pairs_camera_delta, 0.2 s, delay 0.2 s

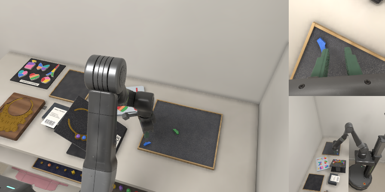R 6 174 1240, 1 68 73, -25 -71 66, 27. Base. Camera 1084, -2 -68 -73

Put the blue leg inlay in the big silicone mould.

position x=+5 y=+27 z=-17 rotation rx=-0.3 ry=-8.2 rz=-9.3 | base forward=+0 left=+0 turn_left=+0.0
